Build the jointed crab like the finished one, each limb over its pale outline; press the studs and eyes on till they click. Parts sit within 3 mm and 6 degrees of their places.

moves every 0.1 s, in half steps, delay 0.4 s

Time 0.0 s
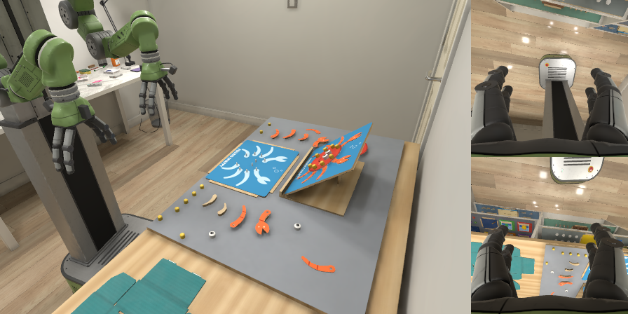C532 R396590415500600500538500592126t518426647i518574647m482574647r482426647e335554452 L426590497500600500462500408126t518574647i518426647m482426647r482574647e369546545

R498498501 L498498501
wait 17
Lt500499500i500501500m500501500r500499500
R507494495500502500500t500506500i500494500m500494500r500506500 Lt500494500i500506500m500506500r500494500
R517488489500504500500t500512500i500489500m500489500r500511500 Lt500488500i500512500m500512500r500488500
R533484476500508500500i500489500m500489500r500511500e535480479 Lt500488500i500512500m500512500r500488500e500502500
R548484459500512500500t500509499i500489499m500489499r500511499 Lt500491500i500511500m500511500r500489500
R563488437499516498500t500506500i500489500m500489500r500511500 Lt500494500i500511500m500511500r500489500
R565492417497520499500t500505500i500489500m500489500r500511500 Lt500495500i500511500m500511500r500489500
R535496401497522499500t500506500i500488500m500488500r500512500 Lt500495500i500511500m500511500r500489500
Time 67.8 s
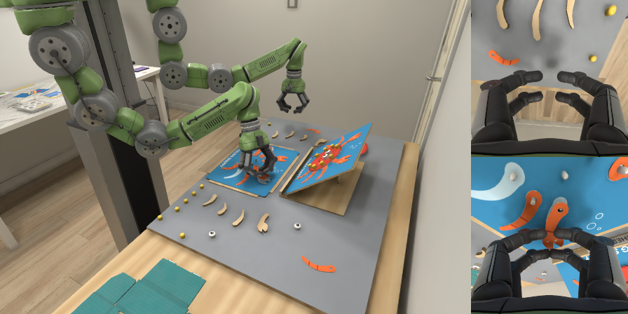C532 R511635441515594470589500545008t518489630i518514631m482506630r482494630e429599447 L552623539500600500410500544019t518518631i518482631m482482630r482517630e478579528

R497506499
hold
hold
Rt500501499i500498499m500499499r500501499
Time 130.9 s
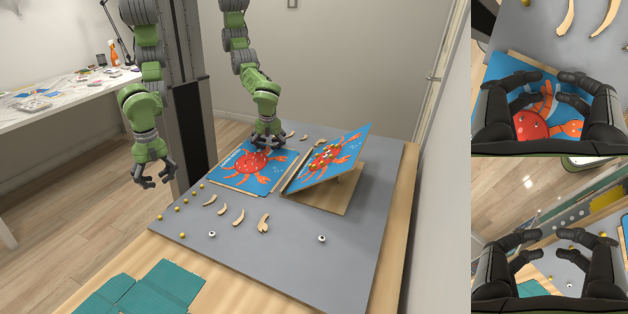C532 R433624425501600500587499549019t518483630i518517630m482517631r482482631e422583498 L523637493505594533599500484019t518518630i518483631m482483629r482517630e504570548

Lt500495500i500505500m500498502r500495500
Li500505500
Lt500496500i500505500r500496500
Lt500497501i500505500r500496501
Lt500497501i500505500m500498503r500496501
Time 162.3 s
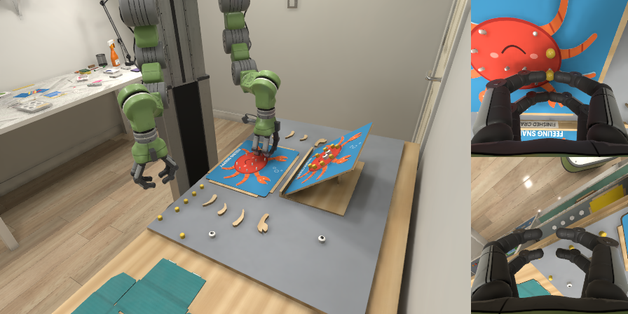C532 R433624425500600500587499549019t518483630i518517630m482517631r482482631e422584498 L518635474500600500552500586008t518512630i518488630m482494630r482505631e503581549

hold
hold
hold
Lt500497499i500504498m500505498r500495498
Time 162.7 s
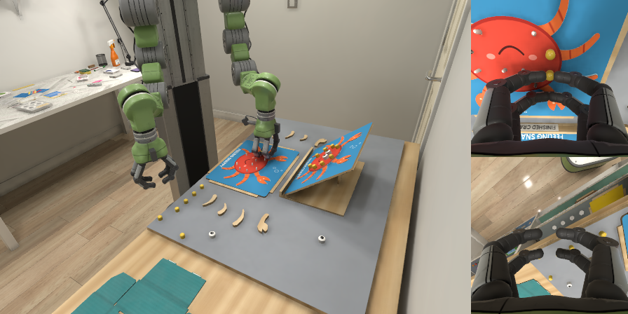C532 R433624425500600500587499549019t518483630i518517630m482517631r482482631e422584498 L519637474500600500552500586008t518512630i518488630m482494630r482505631e503582549

L499496503t500500499i500501500m500501500r500499500
L499488503t500501500i500499500m500499500r500501500
L500480504t500502500i500499500m500498500r500502500
Lt500502499i500498499m500498499r500502499
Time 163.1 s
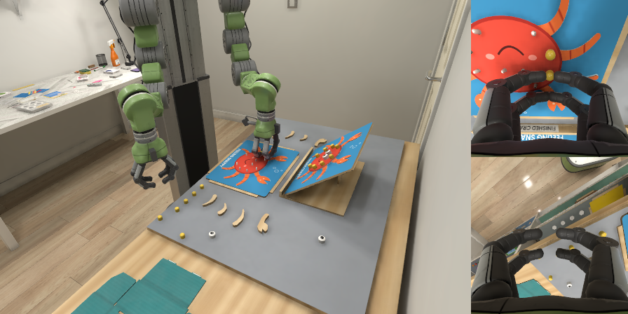C532 R433624425500600500587499549019t518483630i518517630m482517631r482482631e422584498 L519637474500600500552500586008t518512631i518488631m482494631r482506631e503582549

L501494502t500503499i500497499m500497499r500503499
L501498502t500504500i500496500m500496500r500504500
Lt500502500i500498500m500493500r500507500
Lt500495501i500503500m500503500r500497500
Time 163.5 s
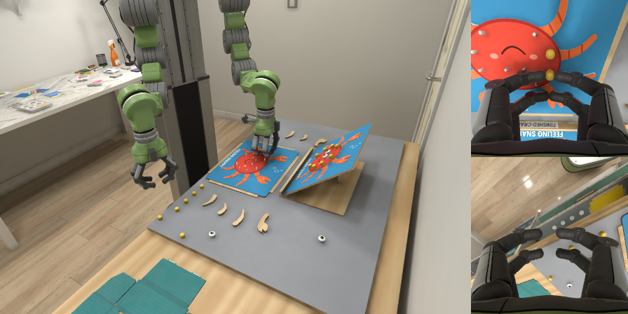C532 R433624425500600500587499549019t518483630i518517630m482517631r482482631e422584498 L518634474500600500552500586012t518514631i518486631m482492631r482507631e503581549

Lt500493500i500505500m500505500r500495500
L501500502497500499500t500493500m500505500r500495500
Lt500495500i500505500m500505500r500495500
L499502503t500496500i500505500m500504500
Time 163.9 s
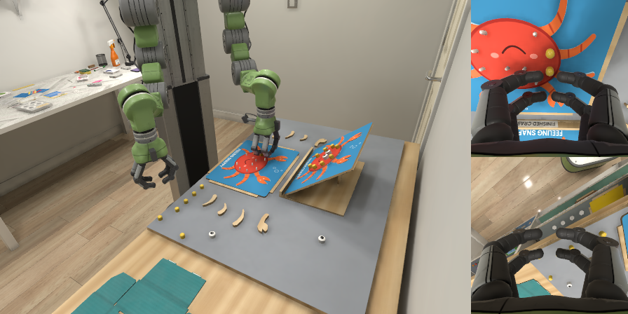C532 R433624425500600500587499549019t518483630i518517630m482517631r482482631e422584498 L519634474500600500552500586016t518516630i518484630m482487631r482512631e503581549

Lt500497500i500505500
L501504502t500496500i500505500
L501510502t500499500i500502500m500502499
L501518502t500499499i500503498m500505497r500494497
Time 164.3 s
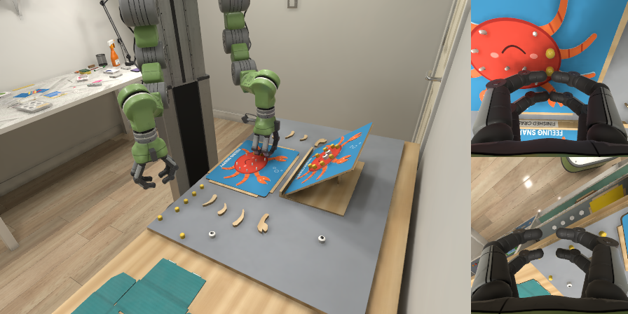C532 R433624425500600500587499549019t518483630i518517630m482517631r482482631e422584498 L518634474500600499552500586001t518508630i518491630m482493631r482506632e503582550

L500530504t500497498i500506497m500509495r500490495
L500540506t500495498i500508496m500512493r500488493
L500538506r500489493
L500536506
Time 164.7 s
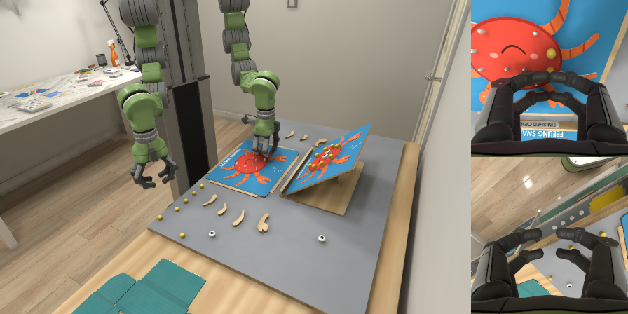C532 R433624425501600500587499549019t518483630i518517630m482517631r482482631e422583498 L518635474501600499552501586000t518506629i518493629m482494632r482506632e503582549

hold
hold
L500508506t500496501i500507500m500511493
L500486506t500499503i500503501m500506495r500495495
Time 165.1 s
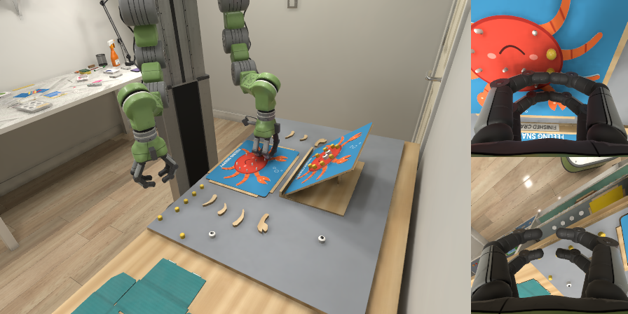C532 R433624426501600500587499549019t518483630i518517630m482517631r482482631e422583498 L519637474500600498552502585000t518506625i518494626m482494631r482505631e503582549

L500478504t500507504i500495503m500496498r500505498
L500472504t500511503i500489502m500489499r500511499
L505466513500496500500t500510502i500489502m500489500r500511500
L517458519500494500500m500491501
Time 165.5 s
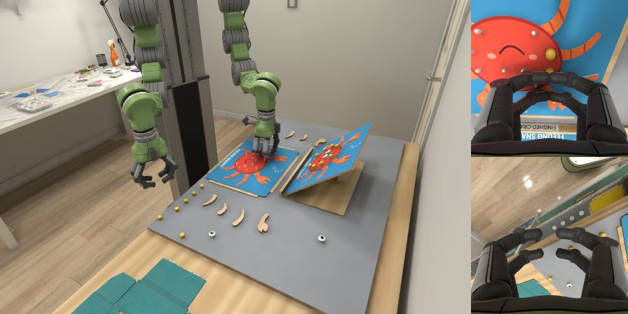C532 R433625425500600500587499549019t518483630i518517630m482517631r482482631e422584498 L519636474500600500552501586000t518506628i518494628m482494631r482505631e503582549

L537460528500488500500
L559468538500482500500t500501500
L580480554500476500500
L596490566500472500500
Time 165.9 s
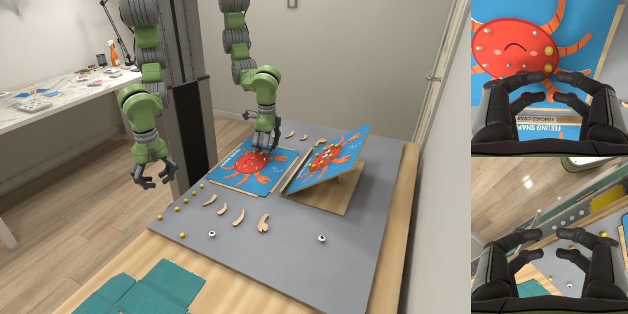C532 R433624425501600500587499549019t518483630i518517630m482517631r482482631e422584498 L520629476500600499550501587016t518516631i518484631m482484630r482516630e504580550

L603496572502470499500
L604498574502470499500
L603500572502470499500
L603500572502468499500
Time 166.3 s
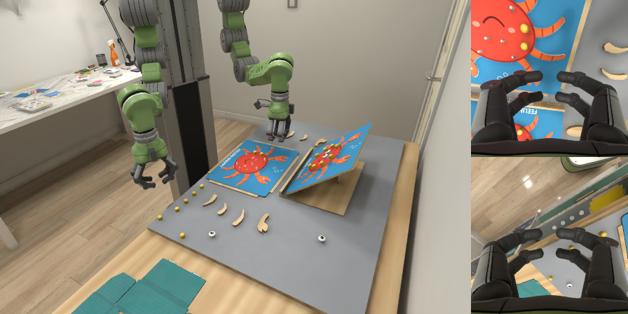C532 R433624425501600500587499549019t518483630i518517630m482517631r482482631e422583498 L539624488500600499532501595019t518517631i518483631m482483630r482517630e507580556

L603502572502468499500
L603500572499470498500
L602500570499470498500
L602500570502468499500e547488504
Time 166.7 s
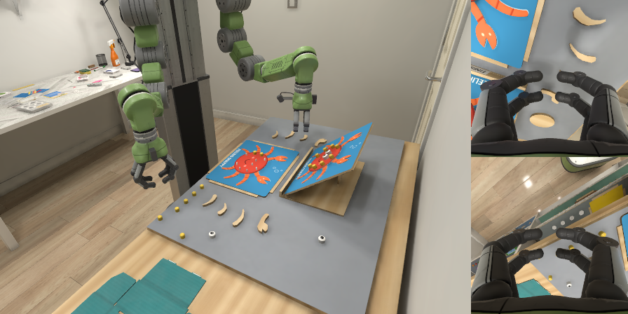C532 R433624425501600500587499549019t518483630i518517630m482517631r482482631e422584498 L559624501499600499512501599019t518517631i518483631m482483630r482517630e513580561

L603498572502468499500e554484504
L603500572501470497500e554484506
L603500572501470497500
L599498567501470497500
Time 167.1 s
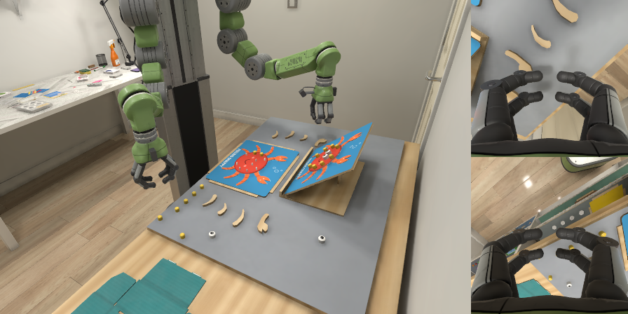C532 R433624425500600500587499549019t518483630i518517630m482517631r482482631e422583498 L581624516499600499489501599019t518517631i518483631m482483630r482517630e522579563

L584498558499474498500
L567498546499480498500
L545498531501486497500
L525498520502492499500
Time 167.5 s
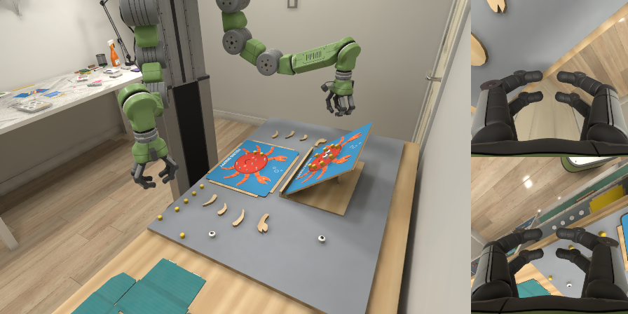C532 R433624425500600500587499549019t518483630i518517630m482517631r482482631e422583498 L603624532500600499467500594019t518517631i518483631m482483630r482517630e535575565

L510498509
L501496502499498498500
hold
hold
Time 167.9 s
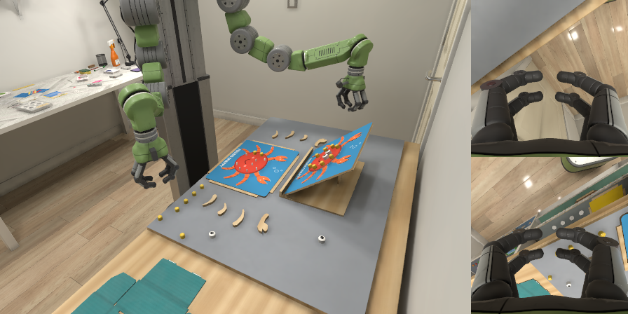C532 R434624425500600500587500549019t518483630i518517630m482517631r482482631e422583498 L614624539500600500456500590019t518517631i518483631m482483630r482517630e542573566

hold
hold
hold
L497500499
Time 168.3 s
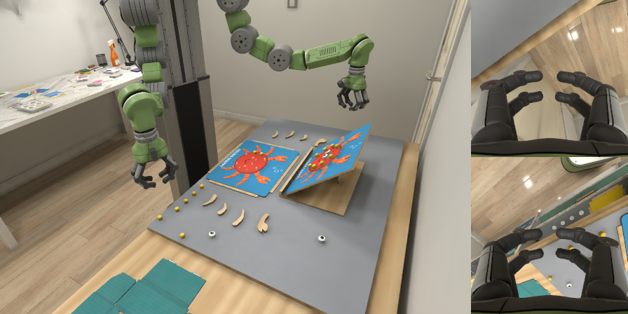C532 R434624425500600500587500549019t518483630i518517630m482517631r482482631e422583498 L614624539500600499456501590019t518517631i518483631m482483630r482517630e542573566

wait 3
B500498501
B500493505
B500486512
B500478518
B500471523
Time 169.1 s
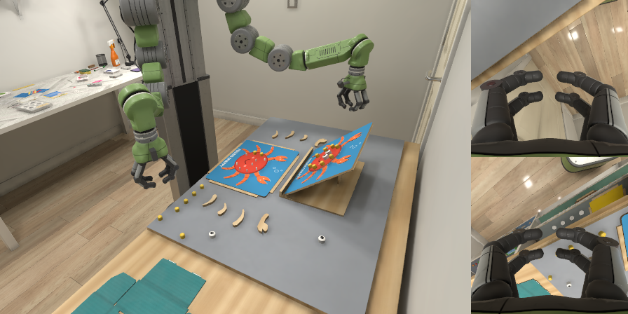C532 R434624425500600500587500549019t518483630i518517630m482517631r482482631e422583498 L614624539500600499456501590019t518517631i518483631m482483630r482517630e542573566

B501464528
B501458534
B502452539
B502447543
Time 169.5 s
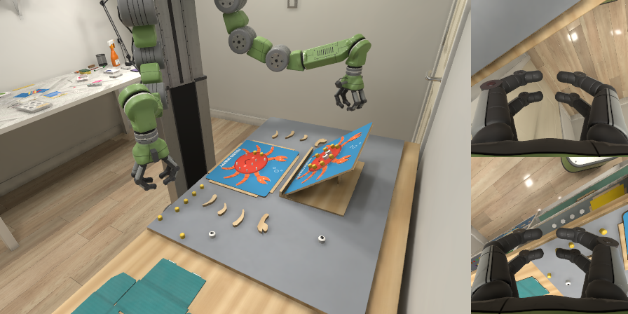C532 R434624421500600500585500552019t518483630i518517630m482517631r482482631e419583492 L610625542500600499452501588019t518517631i518483631m482483630r482517630e535573565

B502442546
B502438549
B503436552
B503434554
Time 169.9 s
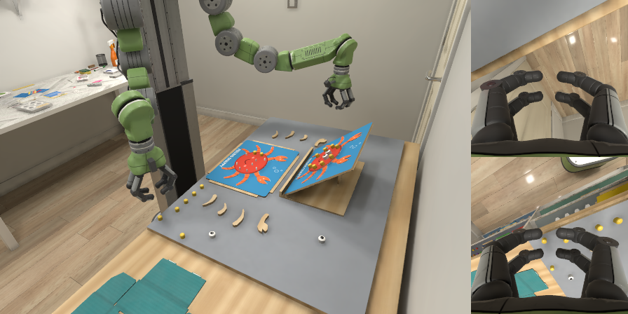C532 R435624408500600500579500561019t518483630i518517630m482517631r482482631e413583476 L598624547500600499443501582019t518517631i518483631m482483630r482517630e520573562

B503433554
B503432555
B503433554
B503434553
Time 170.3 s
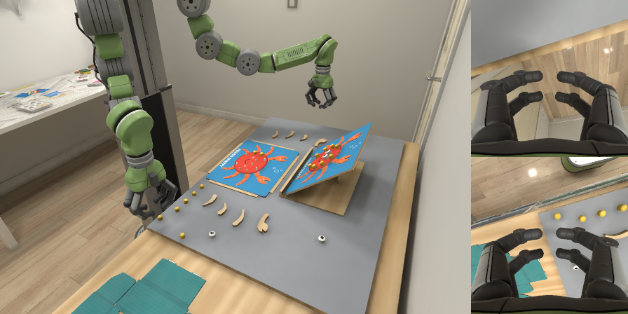C532 R440624388500600500568500574019t518483630i518517630m482517631r482482631e407583453 L577624552501600499430501571019t518517631i518483631m482483630r482517630e500573555

B503436551
B502439549
B502443546
B502447543
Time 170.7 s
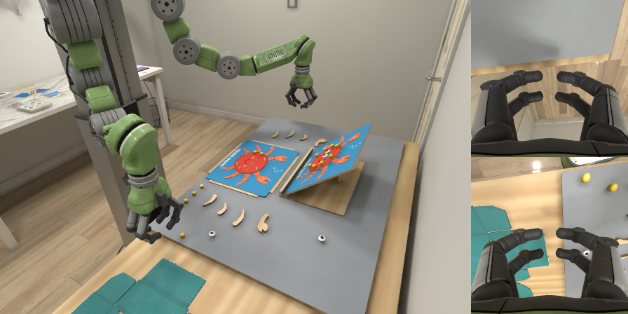C532 R449624369500600500555500584019t518483630i518517630m482517631r482482631e405583429 L556624554501600499419501559019t518517631i518483631m482483630r482517630e480573545

B501452539
B501458534
B501465528
B501472523
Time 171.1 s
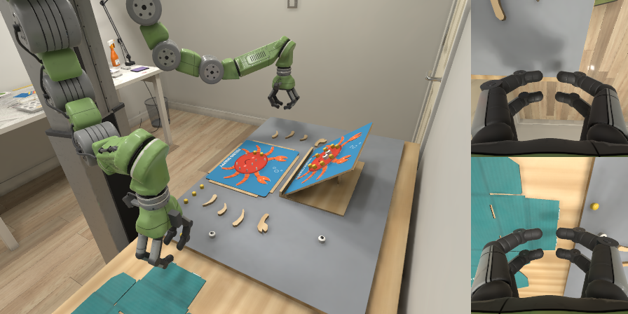C532 R457624356500600501544499590019t518483630i518517630m482517631r482482631e406583408 L541624552501600500413501549019t518517631i518483631m482483630r482517630e465573533

B500479517
B500486511
B500494505
hold
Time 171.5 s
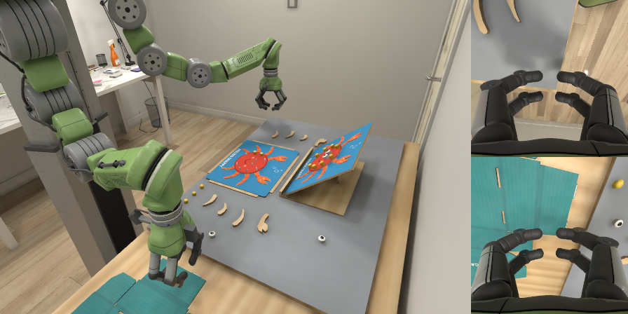C532 R465625346500600501534499594019t518483630i518517630m482517631r482482631e409583395 L528624550501600500408501539019t518517631i518483631m482483630r482517630e456573525

hold
hold
hold
hold
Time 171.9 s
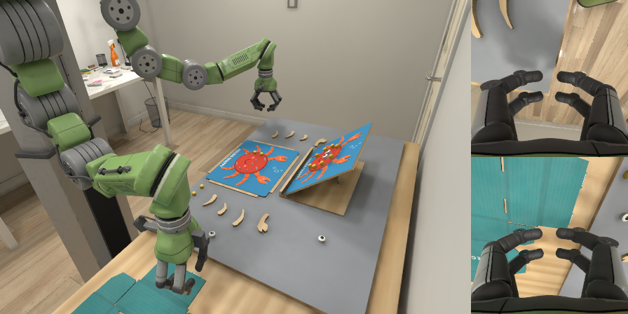C532 R467625344500600501532499595019t518483630i518517630m482517631r482482631e410583392 L525624550501600500407501537019t518517631i518483631m482483630r482517630e454573523

R500500504500502500500t500498500i500502500m500502500r500498500
R503500518
R511500537500506500500t500498500
R516502554500510500500
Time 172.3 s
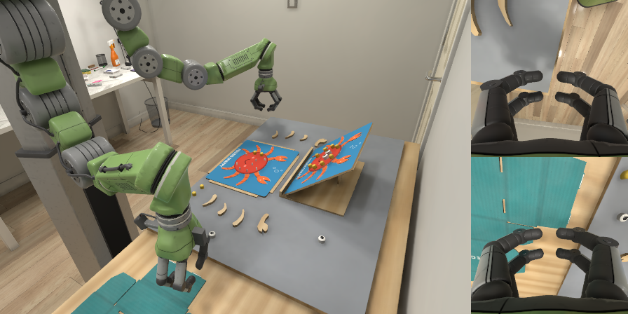C532 R467624345500600500532500595019t518483630i518517630m482517631r482482631e410583392 L526624550501600500407501537019t518517631i518483631m482483630r482517630e454573523

R521510573500512500500
R528514588500514500500
R531520596500516500500
R529522592502516499500
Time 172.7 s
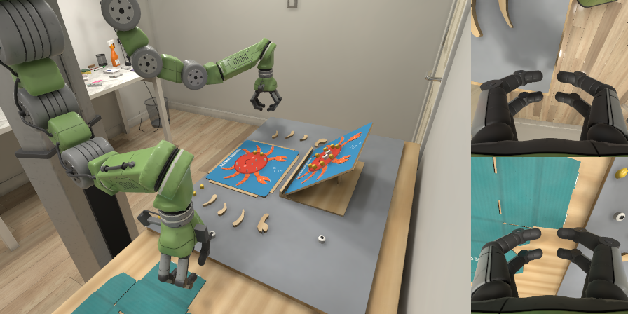C532 R469625352500600500537500593022t518481631i518519630m482519631r482481631e409584395 L525624550501600500407501537019t518517631i518483631m482483630r482517630e454573523

R526524578502512499500
R521524561501510497500
R513522542
R505518524502504499500
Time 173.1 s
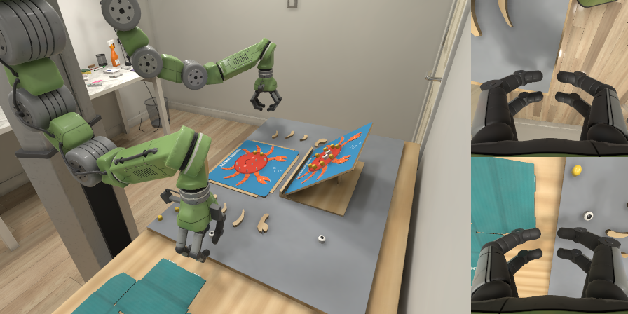C532 R475629372499600499547501588023t518481631i518519630m482519631r482480631e407588400 L525624550501600500407501537019t518517631i518483631m482483630r482517630e454573523

R502514510
R499510503
R497504499
hold
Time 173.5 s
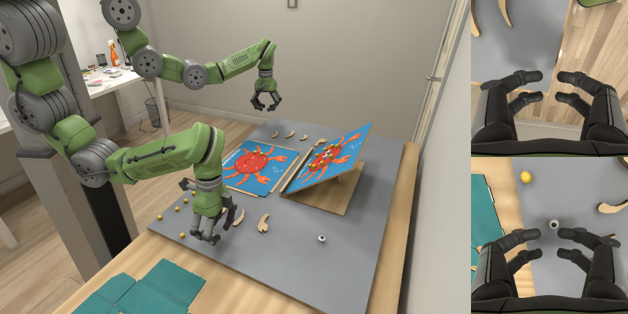C532 R479633381500600499551501586023t518481631i518519630m482519631r482480631e407591402 L526624550501600500407501537019t518517631i518483631m482483630r482517630e454573523

hold
hold
hold
R497508499
